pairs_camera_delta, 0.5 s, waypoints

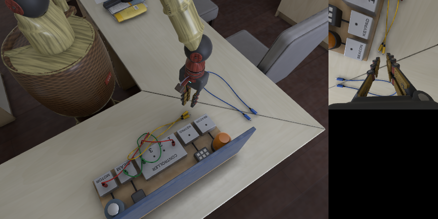R 103 -34 855, 1 52 85, -80 -51 32, 21. Base. Camera 814, -5 -49 -87

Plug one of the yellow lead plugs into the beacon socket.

position x=+3 y=+21 z=+36 rotation rx=+2.1 ry=+5.8 rz=+6.7 | base forward=+0 left=+0 turn_left=+0.0
